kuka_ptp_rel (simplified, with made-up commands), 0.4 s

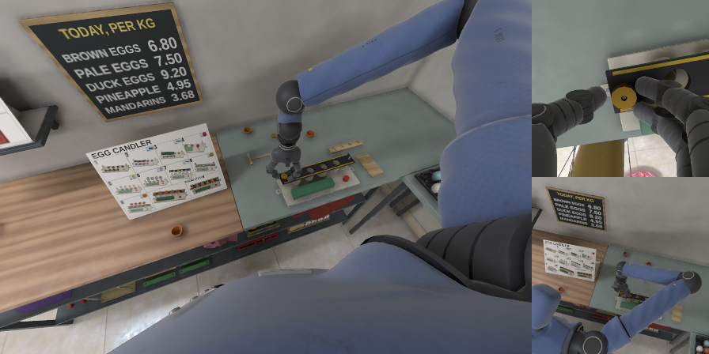R joints 101 41 -124 127 -64 -9 -89, 561 -209 96, 0 0 -100, -16 -99 0, 30, tips 0 -27 176, 15 25 178, -15 26 178. Torso joints 803. Base. Head -14 56. Camera 125 -24 786, 54 -13 -83, -25 -97 0

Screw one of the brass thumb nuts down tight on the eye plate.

PTP_REL {A1 1.16, A2 -0.69, A3 -2.01, A4 0.32, A5 1.48, A6 -0.15, A7 -41.04}
GRIP(25.7)
SET_thumb({thumb_x 0.0, thumb_y 2.9, thumb_z 0.0})
SET_index({index_x 0.0, index_y -3.9, index_z -0.1})
SET_middle({middle_x 0.0, middle_y -3.7, middle_z 0.5})
SET_torso({t1 1.8})
